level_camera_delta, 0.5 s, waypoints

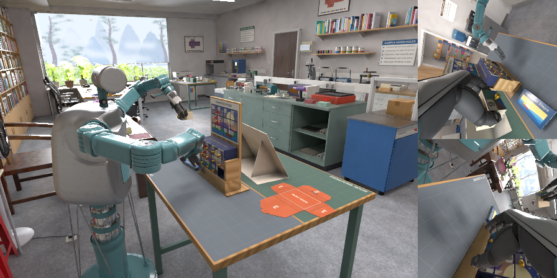R -60 500 1138, 36 91 20, -48 0 88, 68, tips 15 5 125, 21 88 125, 4 89 125. L -164 311 1454, 33 92 21, -53 -1 85, 48, tips 15 -15 124, 22 -77 125, 4 -78 125. Base. Camera 628, -1 30 95, 100 3 0

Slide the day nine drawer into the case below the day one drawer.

R493437358497499506501t500500500m500500500 L512590362503526491485t501481497i500512498m500507498 B500500500
